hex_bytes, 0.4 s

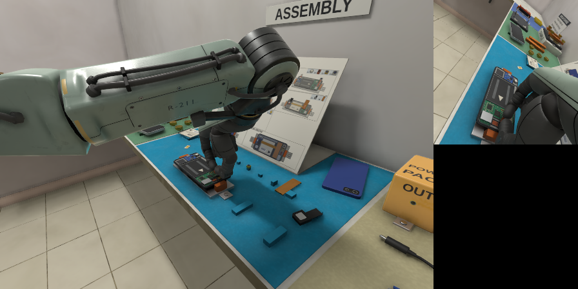R -8 261 411, 1 100 0, -44 0 90, 0, tips 22 46 129, 25 67 131, 8 54 75, -13 52 67. Camera 301, -2 43 90, 100 4 0

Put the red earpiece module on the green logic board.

83180585F8067FD74DFFF800800800800800800800800800800800800
